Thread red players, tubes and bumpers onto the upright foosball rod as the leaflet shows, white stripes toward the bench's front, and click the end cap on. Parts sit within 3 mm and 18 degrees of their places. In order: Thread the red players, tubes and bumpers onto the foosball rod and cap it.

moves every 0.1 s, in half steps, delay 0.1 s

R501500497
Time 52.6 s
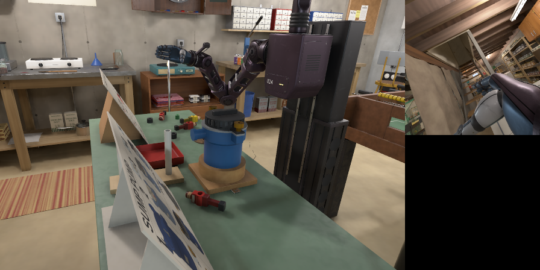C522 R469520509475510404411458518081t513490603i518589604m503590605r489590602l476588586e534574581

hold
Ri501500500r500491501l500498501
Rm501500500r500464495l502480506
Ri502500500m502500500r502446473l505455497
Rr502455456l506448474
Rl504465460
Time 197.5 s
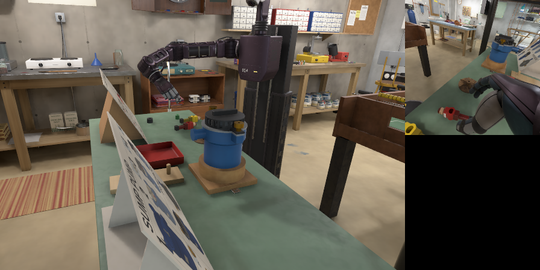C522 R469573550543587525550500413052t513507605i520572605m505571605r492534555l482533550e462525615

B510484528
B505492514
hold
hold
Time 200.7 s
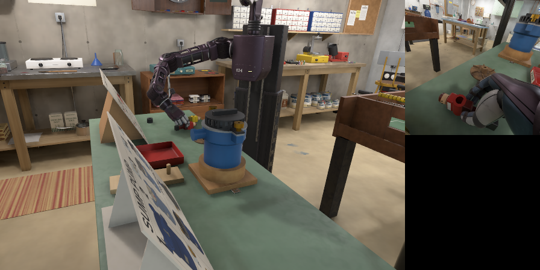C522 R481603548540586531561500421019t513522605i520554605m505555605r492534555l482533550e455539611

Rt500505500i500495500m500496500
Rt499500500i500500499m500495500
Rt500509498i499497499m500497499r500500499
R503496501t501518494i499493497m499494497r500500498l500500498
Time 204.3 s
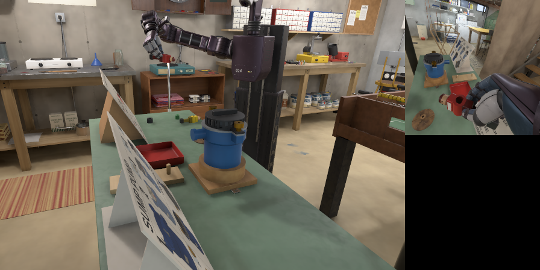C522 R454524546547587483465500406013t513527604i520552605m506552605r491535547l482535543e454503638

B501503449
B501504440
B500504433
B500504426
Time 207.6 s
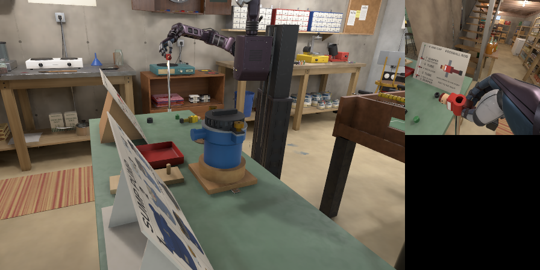C522 R449533647519584449408497462013t514526604i520552605m506551605r491536547l482535543e514509718

R501560497
R502584499e504520505
R502602499
R501608497
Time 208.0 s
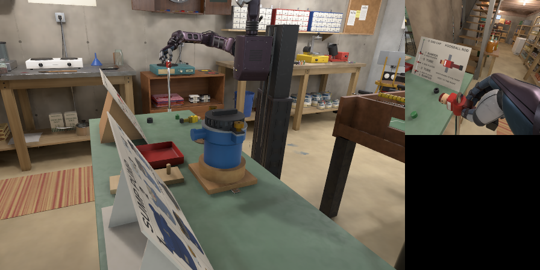C522 R449545646519584450408498462013t514526604i520552605m506551605r491536547l482535543e515512719

R501612497
R502612499
R502612499
R501610497e483532490
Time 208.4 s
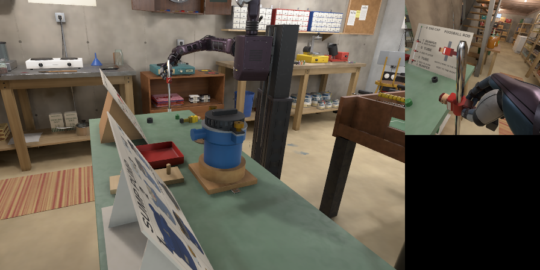C522 R449568646519584449408498462013t514526604i520552605m506551605r491536547l482535543e513519719

R501612497e476534484
R502604499
R504594499
R502574499t501522491
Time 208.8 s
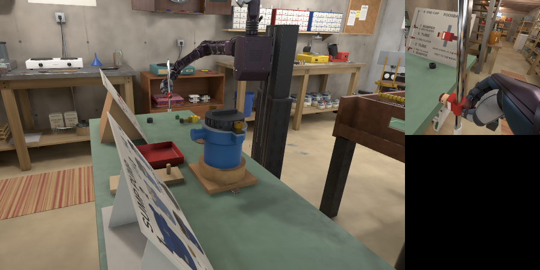C522 R449587646519584449408498461013t514526604i520552605m506551605r491536547l482535543e509526716

R501556497
R501538497
R501526497
R502514499
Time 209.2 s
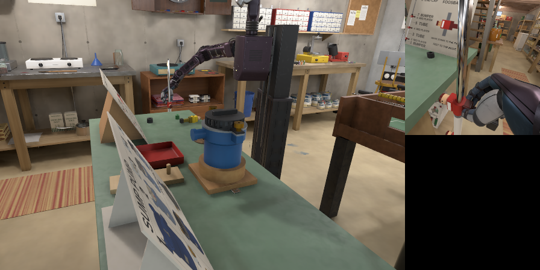C522 R449602646519584449408497462013t513526604i520551605m506551605r491536547l482535543e507534713

hold
hold
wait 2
Rt501517495i499492498m499491496
Rt500506499i500497500m499497499
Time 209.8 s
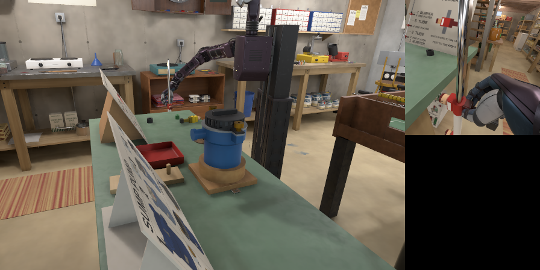C522 R449604647519584450408497462013t513526604i520551605m506551605r491536547l482535543e507535713

Rt500499500i500501500m500501500
Rt500497500i500503500m500503500
Rt500496499i500505499m501505499
Rt500484499i501517499m500518499r500499503l500498502
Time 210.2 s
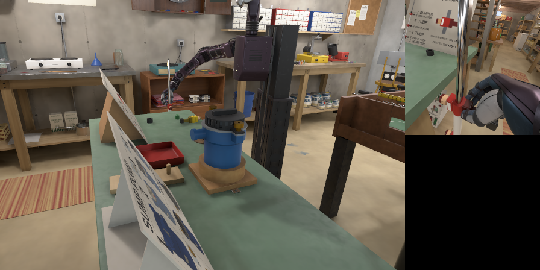C522 R449604647519584449408497462017t513524605i520553606m506553605r491536547l482535543e507535713

Rt500477500i500524500m500524500l500499502
Rt500481500i500520500r500498506l501498505
Rr500500504l500499503
Rr500500503l500500501
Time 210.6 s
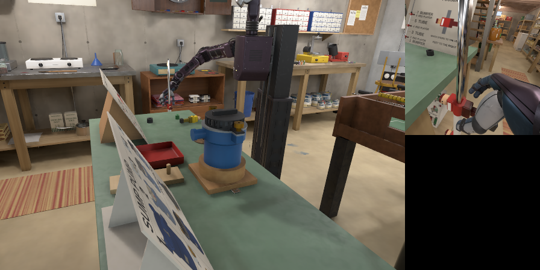C522 R449604647519584449408497462058t513504605i520575606m506574605r491535550l482534545e507535713

Rr500500502l500499502
hold
Rr500500502
Rl501500501
R500496500r500500501
R495482509l500501501
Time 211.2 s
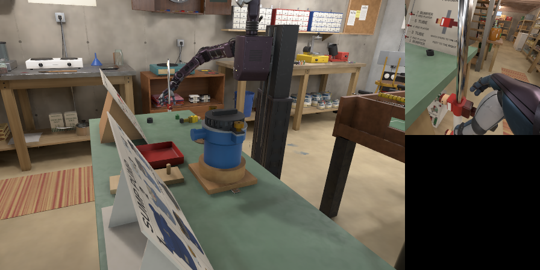C522 R449604647519584449408497462064t513501604i520578605m506578605r491534555l482532549e507535713

R486462519500502500500r500499501
R474436526500504500500
R465418527500504500500
R459404521500506500500e500458506
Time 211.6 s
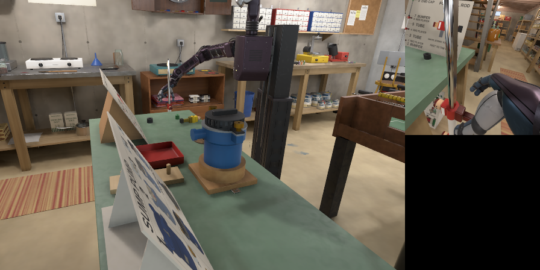C522 R446598650518584449407498463064t513501604i520578605m506578605r492534556l482533550e509532715

R457398511500508500500e497454503
R459394499500510500500e490454497
R463394489499510498500e490458496
R467394477499510498500e485458489
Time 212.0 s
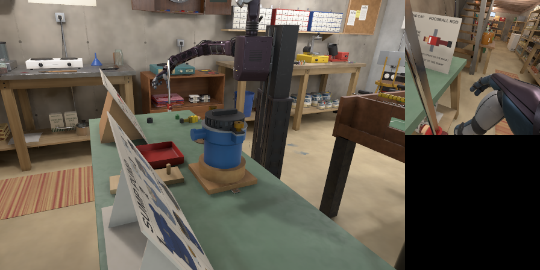C522 R437578653515584448405498468064t513501604i520578605m506578605r492534556l482533550e508524715

R471398466497512499500e484456487
R477398453498514501500
R484404444497516499500
R491414430497516499500
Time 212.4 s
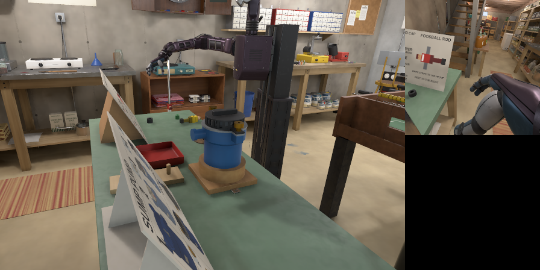C522 R431557647512583446403498476064t513501604i520578605m506578605r492534556l482533550e505515713

R498424419496516500500
R506438407496518500500e474448463
R516454399493520499500e471448455
R523476392493520499500
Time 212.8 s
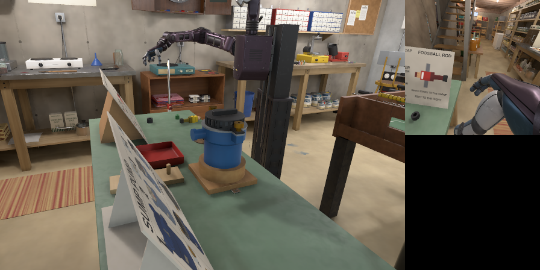C522 R430542632506582443401498487064t513501604i520578605m506578605r492534556l482533550e499505706

R527496390491520499500
R529520394491520499500
R529542400491518499500
R526562410491516499500
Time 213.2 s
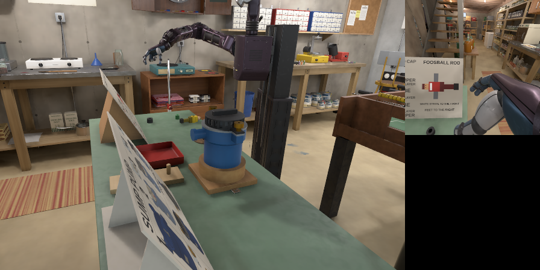C522 R435540610498579439400499501064t513501604i520578605m506578605r492534556l482533550e492499695

R524574419491516499500
R520586432491516499500e460566447
R516594442492514501500e467572449
R509602453492512501500e474584457
